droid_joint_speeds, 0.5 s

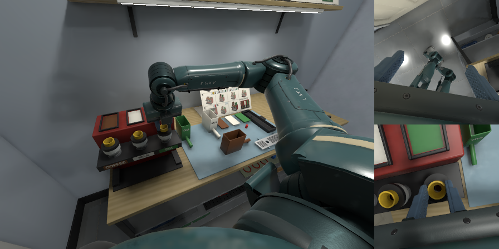R joints 105 48 -95 118 -99 87 82, 461 -184 231, 35 -7 -94, -20 -98 0, 31. L joints 147 78 -116 108 -69 114 -108, 340 400 350, 0 -1 -100, 64 -76 1, 110. Torso joints 388. Base. Head -34 38. Camera 101 -48 529, 65 -44 -62, -56 -83 0

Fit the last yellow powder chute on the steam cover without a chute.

[-0.01, 0.00, -0.01, 0.00, -0.02, -0.01, 0.00, 0.59, 0.00, 0.00, 0.00, 0.00, 0.00, 0.00, 0.00, 0.00, 0.000, 0.000, 0.000, 0.000, 0.00, 0.00]
